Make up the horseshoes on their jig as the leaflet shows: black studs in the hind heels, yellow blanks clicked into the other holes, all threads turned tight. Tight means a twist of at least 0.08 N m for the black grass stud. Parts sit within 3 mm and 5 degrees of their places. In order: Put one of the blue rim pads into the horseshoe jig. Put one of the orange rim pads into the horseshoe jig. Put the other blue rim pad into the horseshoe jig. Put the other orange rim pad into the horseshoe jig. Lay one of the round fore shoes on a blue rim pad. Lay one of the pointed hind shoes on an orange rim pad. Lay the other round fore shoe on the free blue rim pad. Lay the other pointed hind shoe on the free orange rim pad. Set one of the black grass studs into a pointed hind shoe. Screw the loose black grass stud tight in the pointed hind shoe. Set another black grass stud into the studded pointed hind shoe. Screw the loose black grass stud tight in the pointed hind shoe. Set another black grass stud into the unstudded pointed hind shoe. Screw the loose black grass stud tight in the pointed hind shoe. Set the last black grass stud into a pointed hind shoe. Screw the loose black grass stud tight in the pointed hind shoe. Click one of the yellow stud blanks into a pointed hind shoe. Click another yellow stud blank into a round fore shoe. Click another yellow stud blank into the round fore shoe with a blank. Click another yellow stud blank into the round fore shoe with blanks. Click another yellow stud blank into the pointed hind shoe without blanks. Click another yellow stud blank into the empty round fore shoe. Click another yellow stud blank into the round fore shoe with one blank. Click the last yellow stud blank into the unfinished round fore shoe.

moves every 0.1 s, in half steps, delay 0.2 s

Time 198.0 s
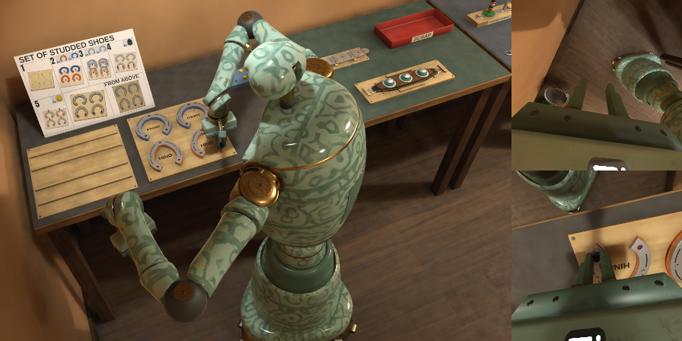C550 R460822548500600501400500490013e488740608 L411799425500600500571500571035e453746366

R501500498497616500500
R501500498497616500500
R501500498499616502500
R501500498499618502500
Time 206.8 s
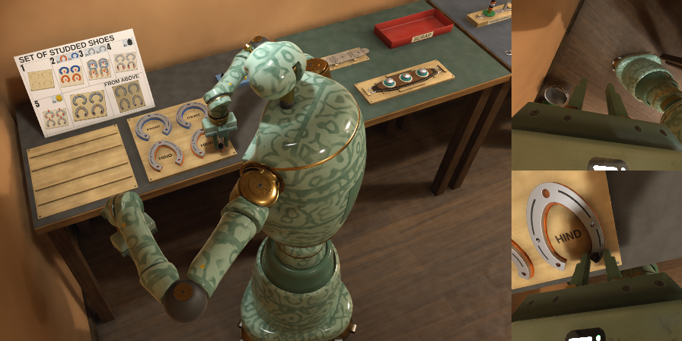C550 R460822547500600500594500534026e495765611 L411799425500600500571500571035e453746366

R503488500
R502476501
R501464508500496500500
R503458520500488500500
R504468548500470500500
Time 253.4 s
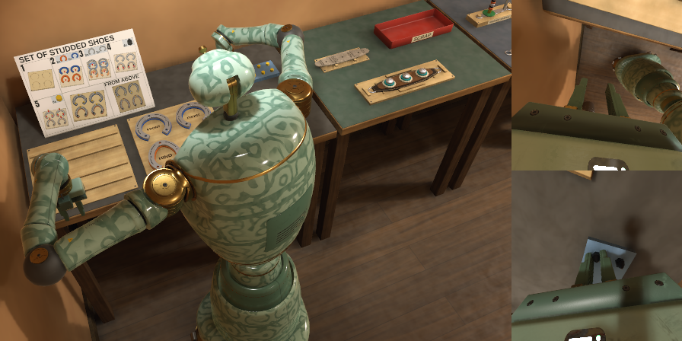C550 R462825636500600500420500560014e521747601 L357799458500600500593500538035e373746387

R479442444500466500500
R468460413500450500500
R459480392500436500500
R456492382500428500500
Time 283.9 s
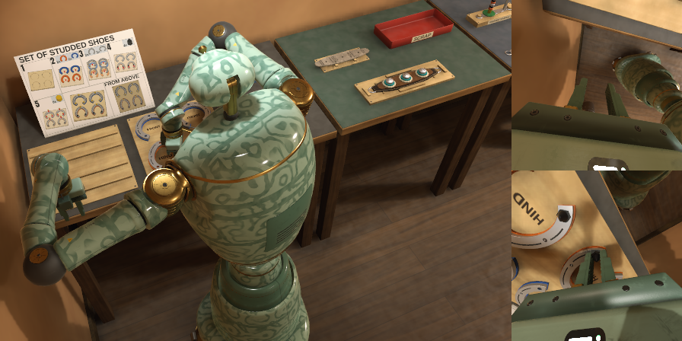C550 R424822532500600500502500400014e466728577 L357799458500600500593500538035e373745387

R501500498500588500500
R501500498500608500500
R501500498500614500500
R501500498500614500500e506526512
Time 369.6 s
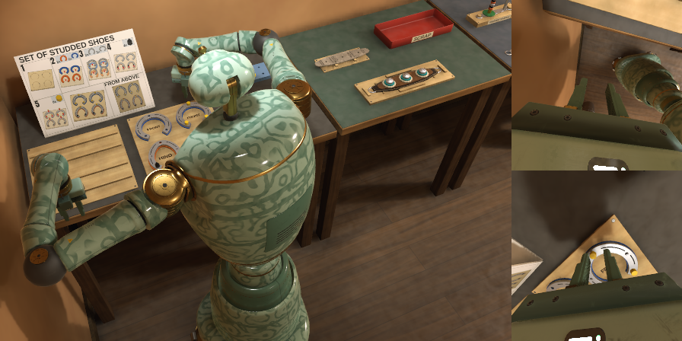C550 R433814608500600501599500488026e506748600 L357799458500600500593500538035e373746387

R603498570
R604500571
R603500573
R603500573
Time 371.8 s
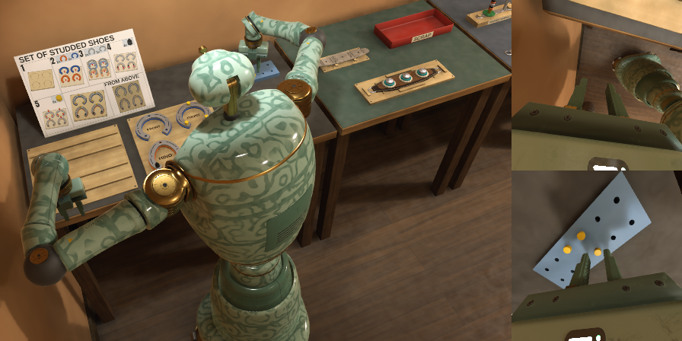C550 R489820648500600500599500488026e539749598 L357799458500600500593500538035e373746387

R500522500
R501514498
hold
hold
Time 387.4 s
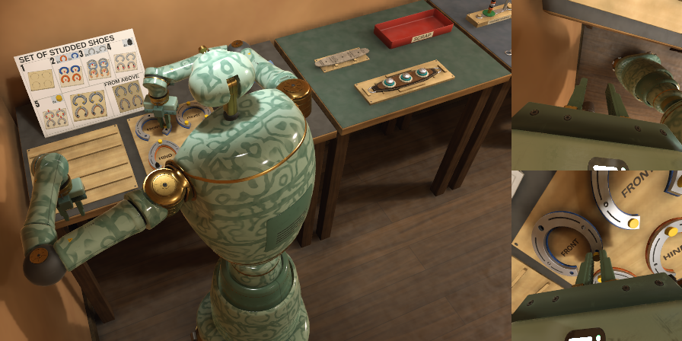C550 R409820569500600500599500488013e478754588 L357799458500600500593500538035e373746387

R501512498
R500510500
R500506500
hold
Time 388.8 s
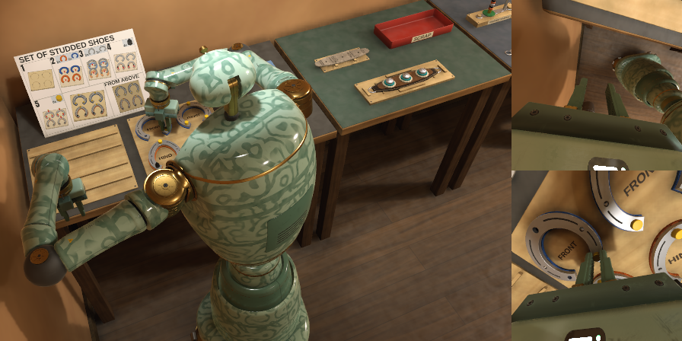C550 R409823569500600500599500488013e478756588 L357799458500600500593500538035e373746387

R502506501
hold
hold
R500506500500500500513
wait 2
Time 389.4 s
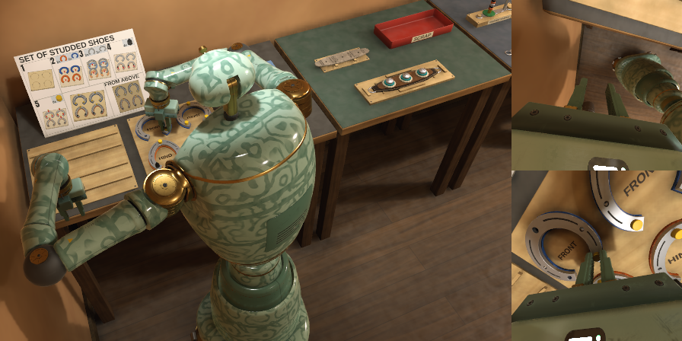C550 R409823569500600500599500488013e478756588 L357799458500600500593500538035e373746387

hold
R503492500
R503484500
R508470506
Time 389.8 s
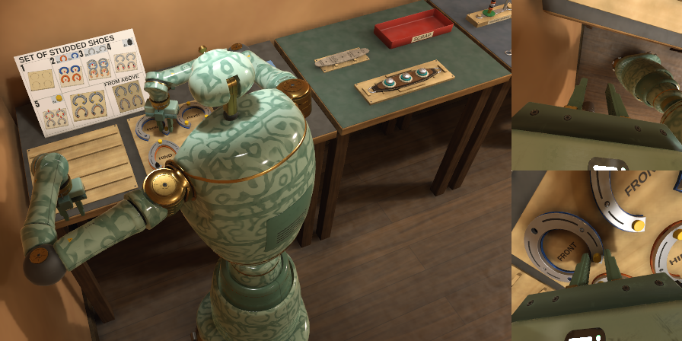C550 R409823569500600500599500488026e478756588 L357799458500600500593500538035e373746387

R518452516
R536452535
R557470558
R575488577
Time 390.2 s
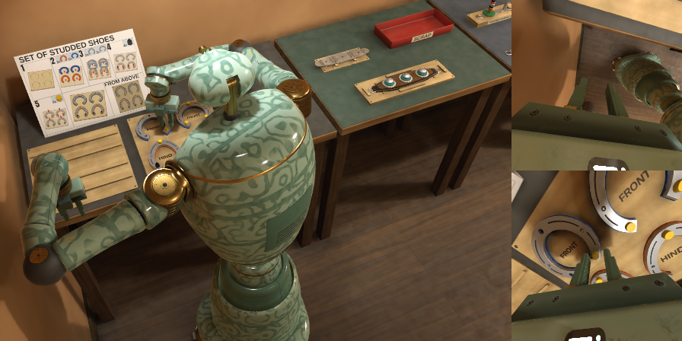C550 R411816572500600500599500488026e482751592 L357799458500600500593500538035e373746387

R583496585
R588498586
R589500587
R588500589
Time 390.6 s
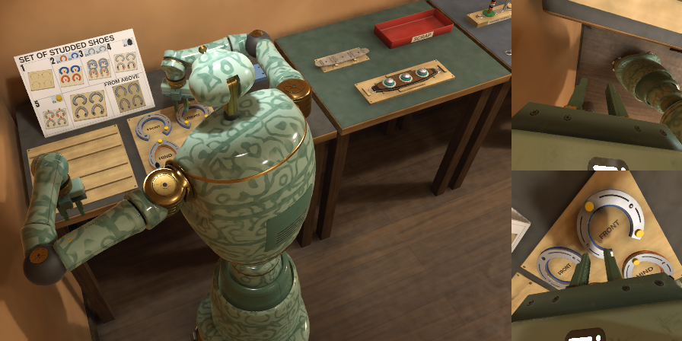C550 R430813591500600500599500488026e501749599 L357799458500600500593500538035e373746387

R588500589
R588500589
R588500589
R588498589
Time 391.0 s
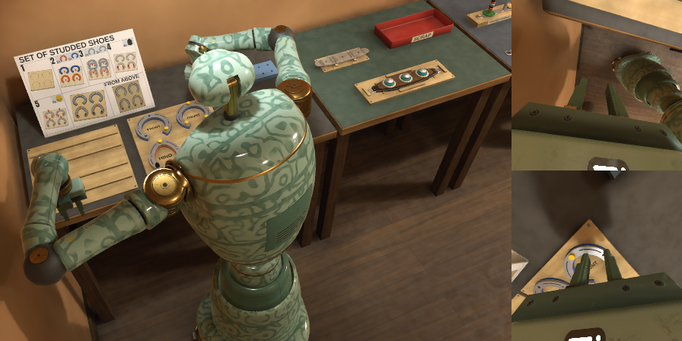C550 R446813608500600500599500488026e520748601 L357799458500600500593500538035e373746387

R589498587
R588500586
R585502584
R573510573
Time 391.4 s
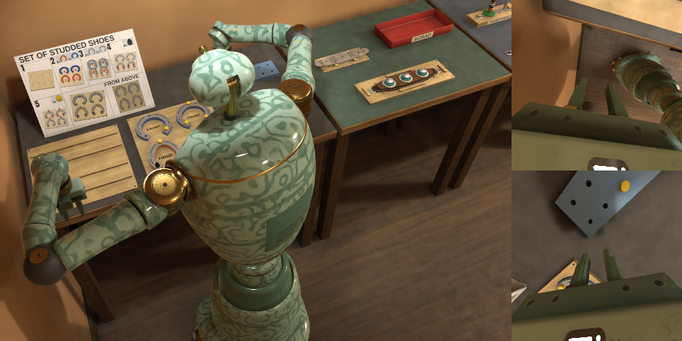C550 R467813630500600499599500488026e532747600 L357799458500600500593500538035e373746387

R555524557
R534528535
R515524516
R505516504
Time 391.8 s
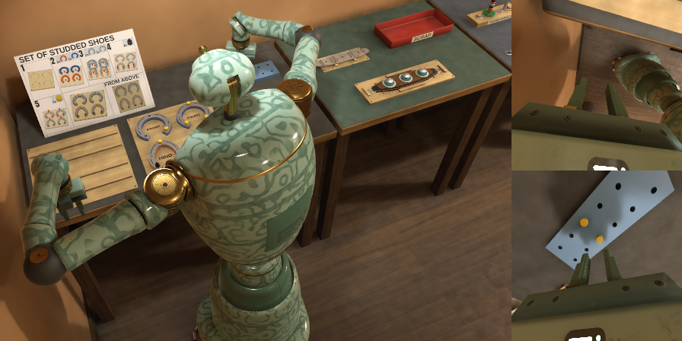C550 R479816642500600499599500488026e535749599 L357799458500600500593500538035e373746387

R500508500
hold
R501502498
R501502498
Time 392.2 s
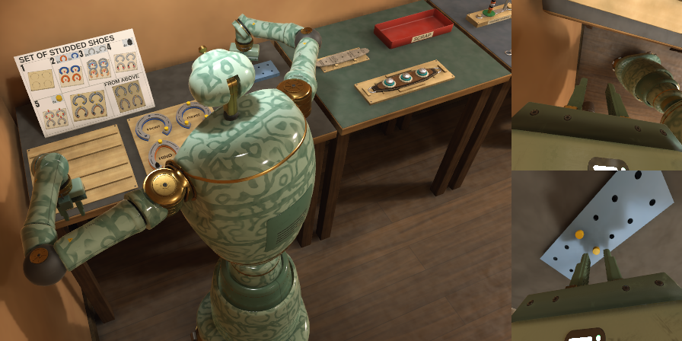C550 R480820643500600500599500488026e535750599 L357799458500600500593500538035e373746387

hold
hold
hold
R500504500
R500510500500502500500
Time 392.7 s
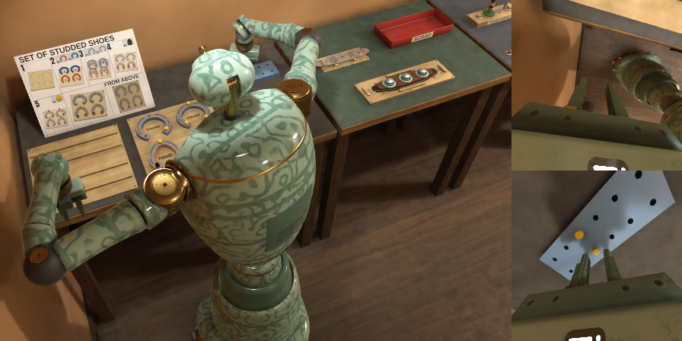C550 R480820643500600500599500488026e535750599 L357799458500600500593500538035e373746387

R500518500
R499524502
R500520500
R500512500
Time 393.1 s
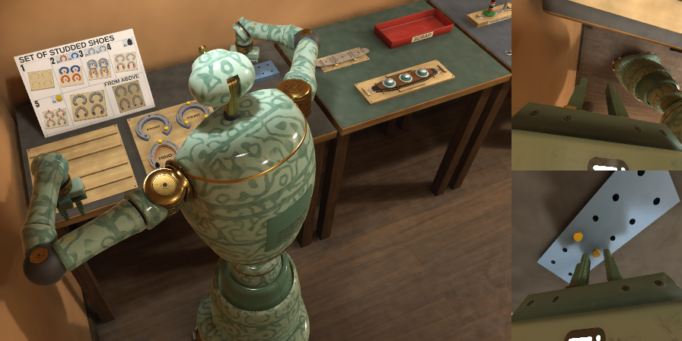C550 R480824643500600500599500487026e534751599 L357799458500600500593500538035e373746387

R500504500
hold
hold
R501500498500500500474
hold
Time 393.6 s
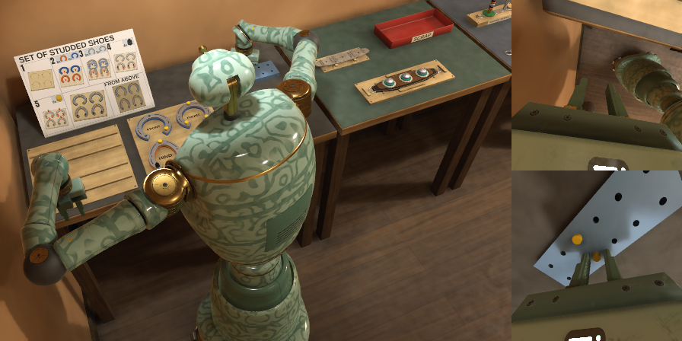C550 R480825644500600500599500487026e534752599 L357799458500600500593500538035e373746387

hold
hold
R500494500
R498486499
R493468492e500480503
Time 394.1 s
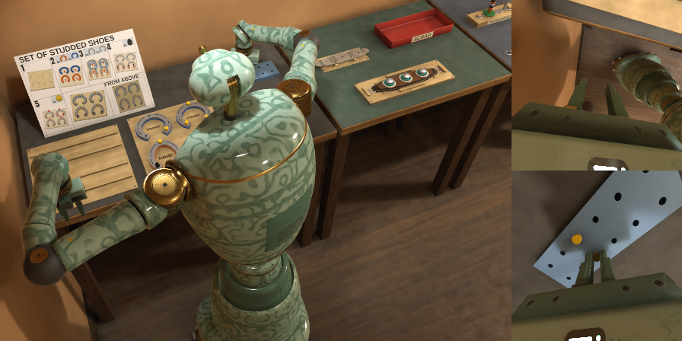C550 R480825643500600500599500487013e534752599 L357799458500600500593500538035e373746387

R482446481
R459442462
R435458441
R415478426
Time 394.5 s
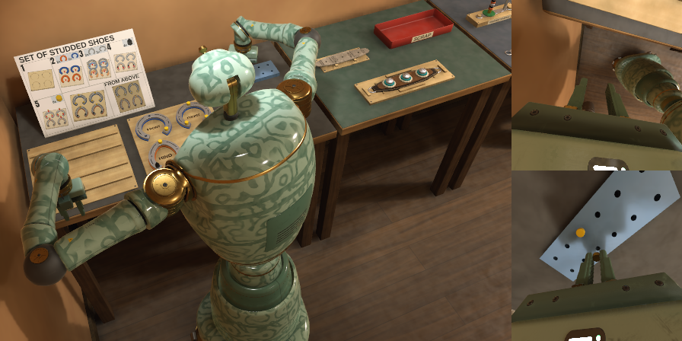C550 R477817641500600500599500487013e534747599 L357799458500600500593500538035e373746387

R409492419
R407498415
R405498413
R404498415
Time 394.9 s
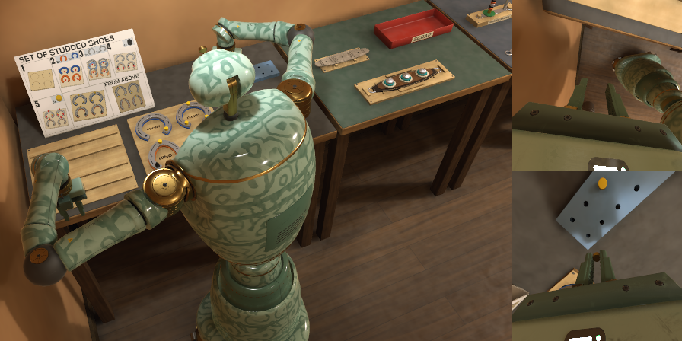C550 R459813624501600500599500487013e525747601 L357799458500600500593500538035e373746387

R405500413
R405500413
R405500413
R405500413
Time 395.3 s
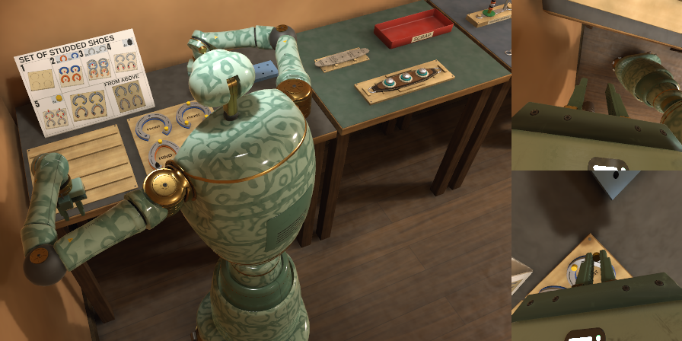C550 R436813603501600500599499487013e507748600 L357799458500600500593500538035e373746387

R407500415
R407498415
R405498413
R405498416
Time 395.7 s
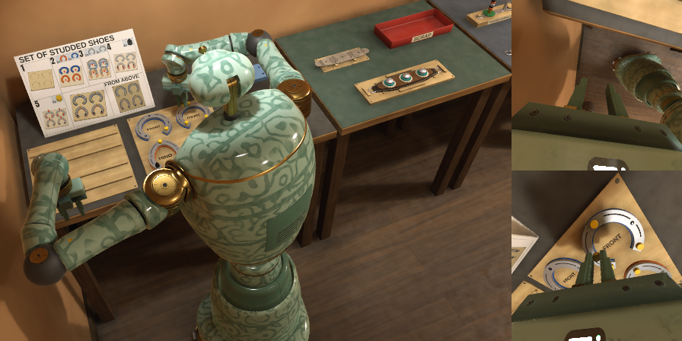C550 R418813587501600500599499487013e486750594 L357799458500600500593500538035e373746387

R407500417
R420504427
R438510443
R461514466
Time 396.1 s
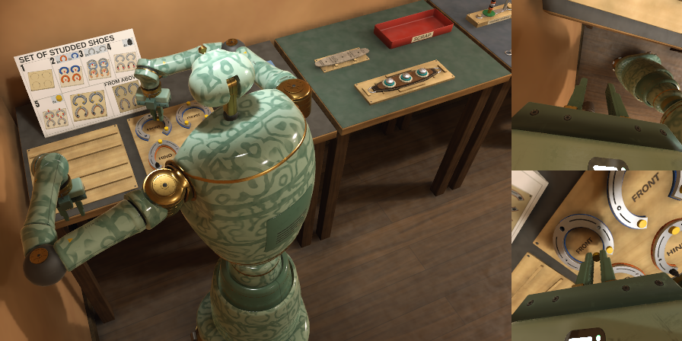C550 R396813566501600500599499487013e466751580 L357799458500600500593500538035e373746387

R482518484
R495516496499498502500
R500512500
R502506501
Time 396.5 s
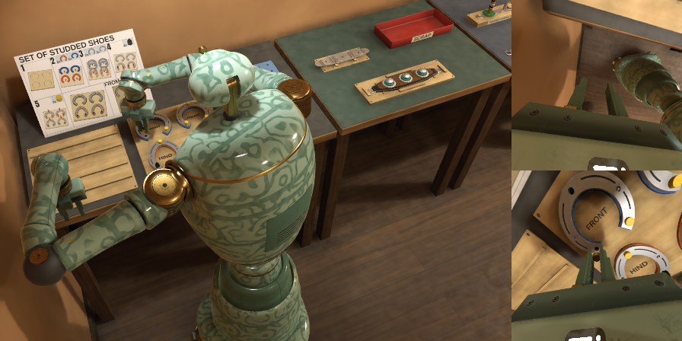C550 R391817561500600500599500487013e461753575 L357799458500600500593500538035e373746387

hold
R500502500
hold
hold
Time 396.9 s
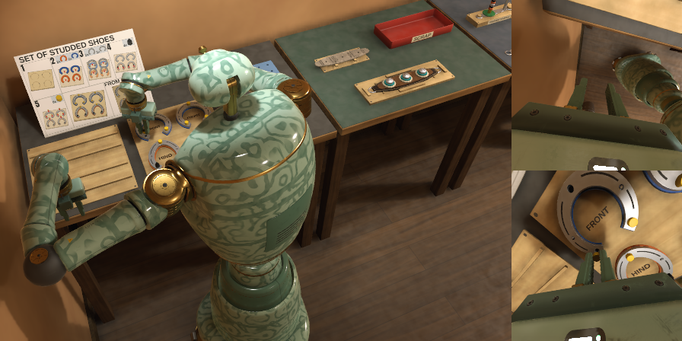C550 R391818561500600500599500488013e461754575 L357799458500600500593500538035e373746387

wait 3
R503504500
R504506501
R504508501
R502508501
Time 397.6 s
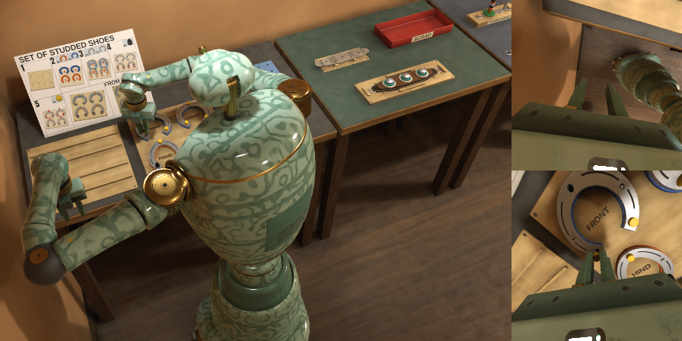C550 R391819561500600500599500488013e461754575 L357799458500600500593500538035e373746387

R502510501
R501510498
R501512498
R500510500
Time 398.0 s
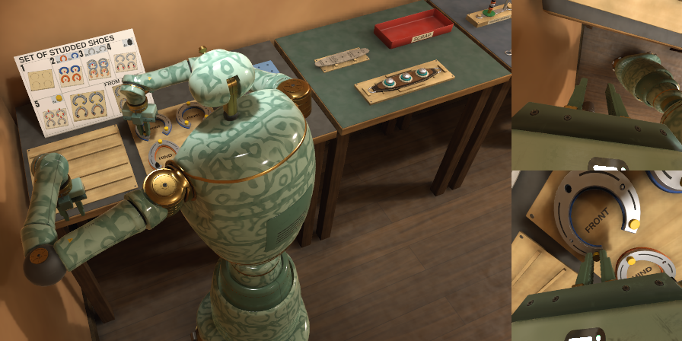C550 R391821562500600500599500488013e462756575 L357799458500600500593500538035e373746387

R502506501
hold
hold
R500510500
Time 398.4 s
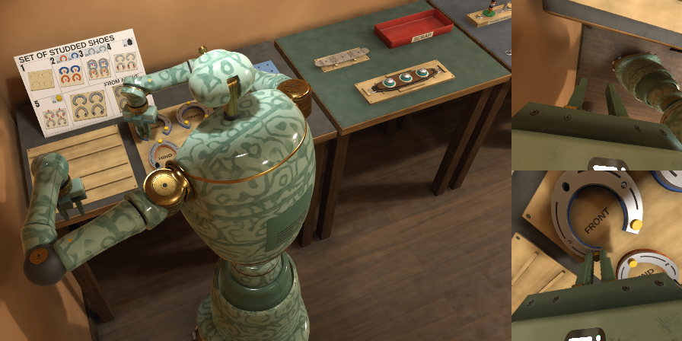C550 R391822562500600500599500488013e462756575 L357799458500600500593500538035e373746387

R500516500
R502522501
R502526501
hold
hold
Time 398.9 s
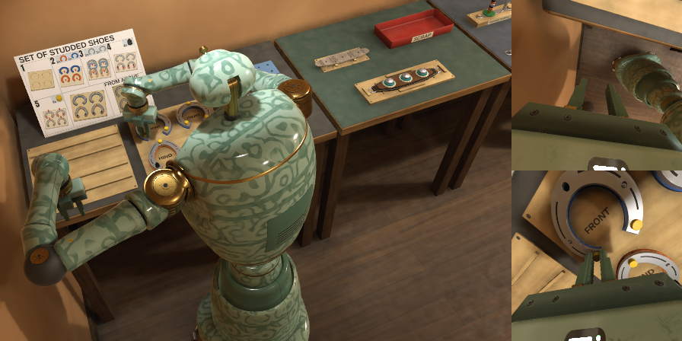C550 R391823561499600500599501488013e461757574 L357799458500600501593500538035e373746387

R502518501
R502512501
R502508501
R502506501
hold
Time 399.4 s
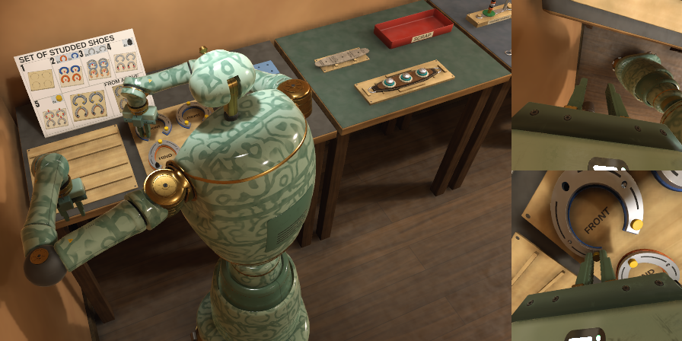C550 R391823561500600500599500488013e461757574 L357799458500600500593500538035e373746387

hold
R502506501500500500513
hold
hold
hold
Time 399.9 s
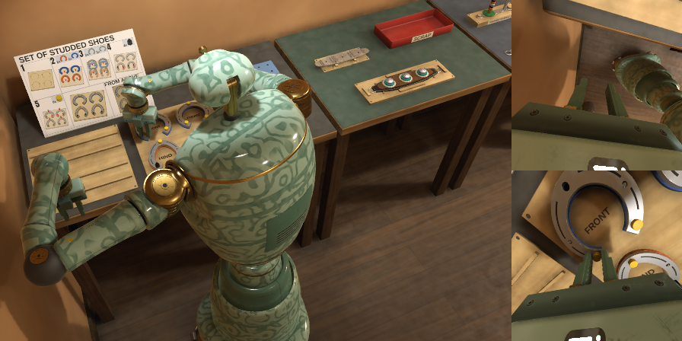C550 R391823562500600500599500488026e461757575 L357799458500600500593500538035e373746387

R503500500
R503492500
R506474505
R515452514
R532450534
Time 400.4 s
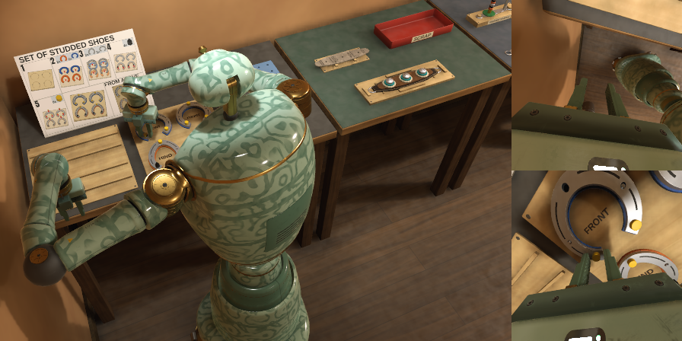C550 R392819562500600500599500488026e462755576 L357799458500600500593500538035e373746387

R553466555
R570484573
R579494585
R582498587
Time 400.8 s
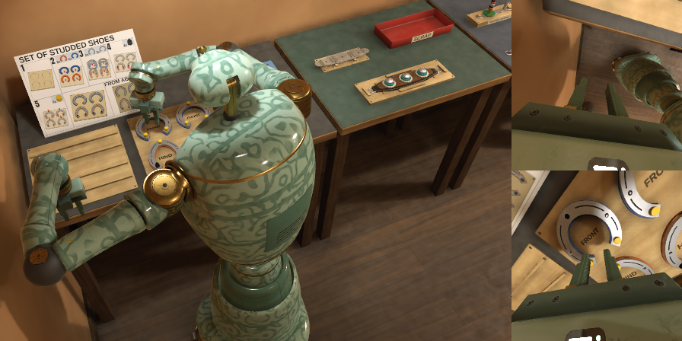C550 R404813575499600500599501488026e473750586 L357799458500600500593500538035e373746387

R585500587
R585500587501500498500
R584498588
R584498588
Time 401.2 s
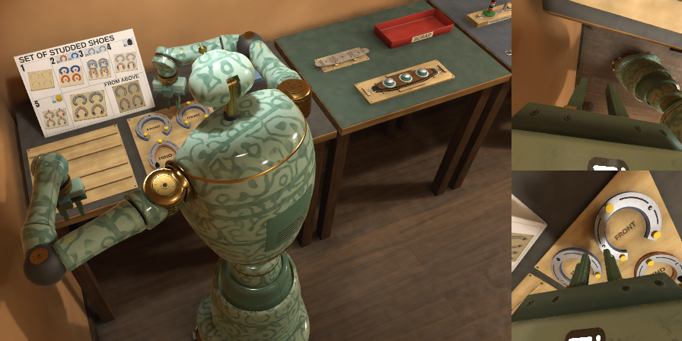C550 R422813595500600500599500488026e492749596 L357799458500600500593500538035e373746387

R584500588
R584500588
R584498588
R584498588
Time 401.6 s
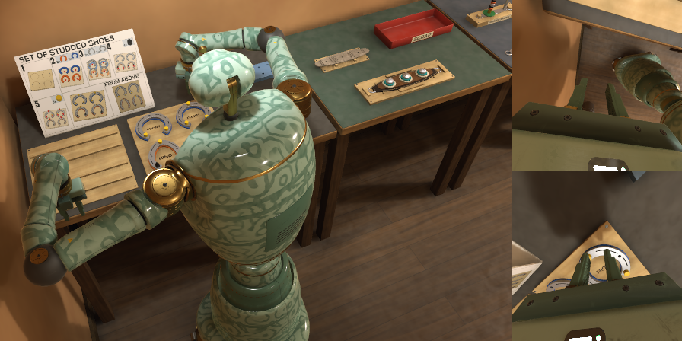C550 R440813614500600500599500488026e508748600 L357799458500600500593500538035e373746387

R584500588
R584500588
R583500585
R583500585
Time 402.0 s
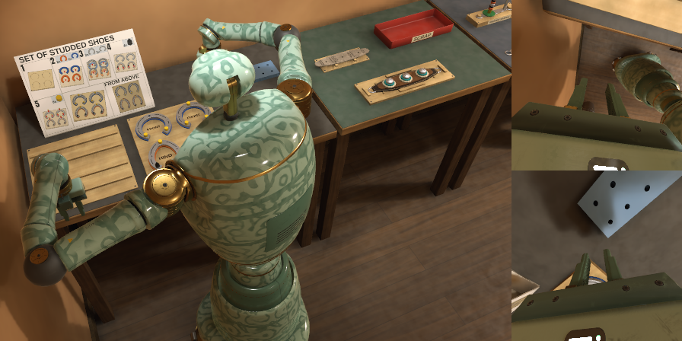C550 R455813631500600500599500488026e520747601 L357799458500600500593500538035e373746387

R580500583
R569508572
R550524553
R530530533
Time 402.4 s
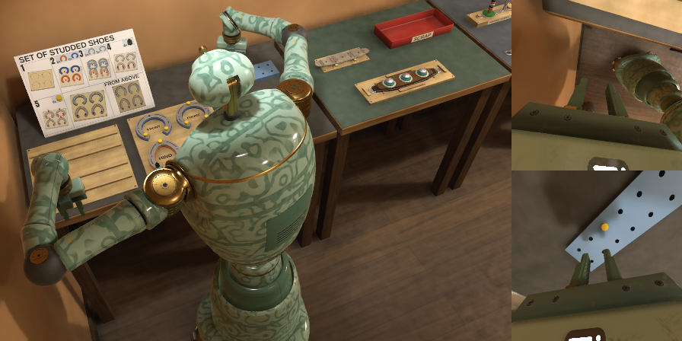C550 R472813649500600499599500488026e524747601 L357799458500600500593500538035e373746387

R514524515
R503516502
R500508500
R500504500
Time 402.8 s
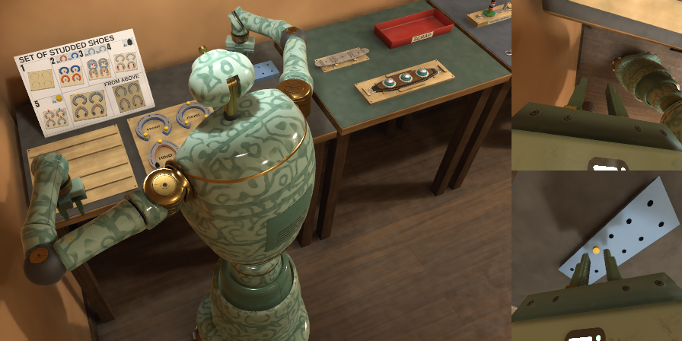C550 R476819654500600500599500488026e523750601 L357799458500600500593500538035e373746387

hold
hold
R500500500
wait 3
R500504497
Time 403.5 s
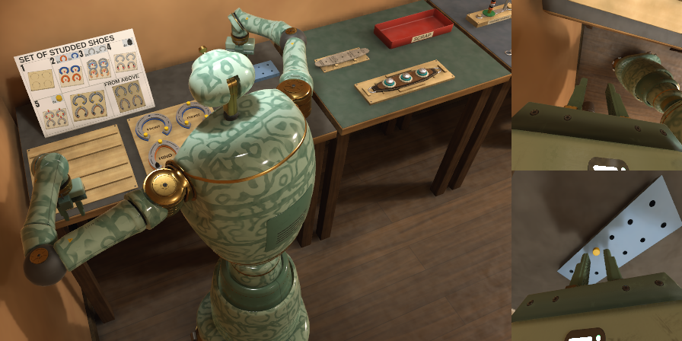C550 R476820654500600500599500488026e523751601 L357799458500600500593500538035e373746387

R498510499
R498518499
R498524499
R500520500
R500512500
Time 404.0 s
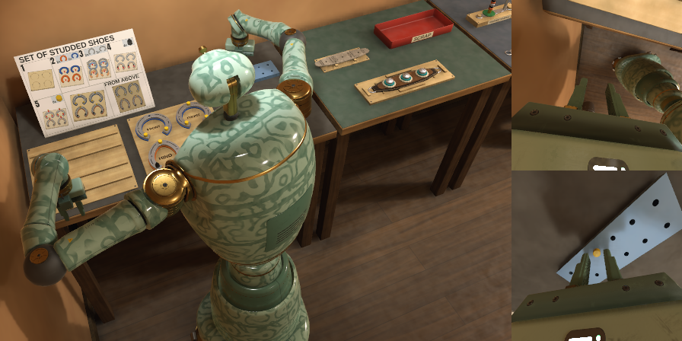C550 R475823654500600500599500488026e522752601 L357799458500600500593500538035e373746387

R501506498
hold
hold
hold
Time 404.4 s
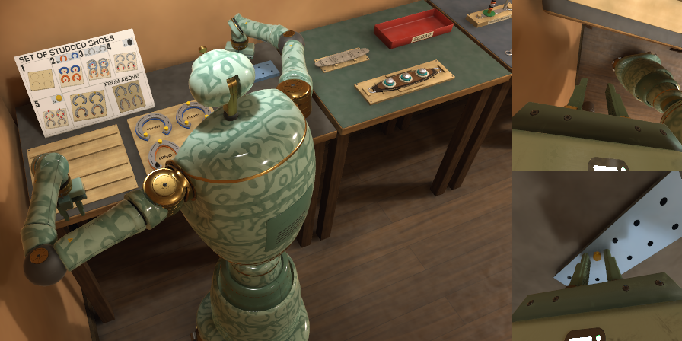C550 R476825654500600500599500488026e522753601 L357799458500600500593500538035e373746387

R500498500500500500474
hold
hold
hold
R500494500
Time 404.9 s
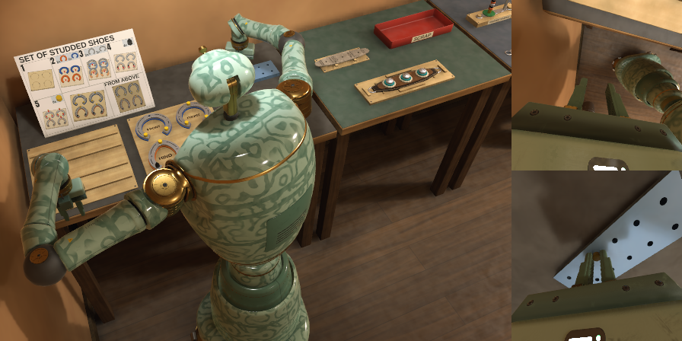C550 R475825654500600500599500488013e522753601 L357799458500600500593500538035e373746387

R500484500
R493466492
R480446483
R456444465
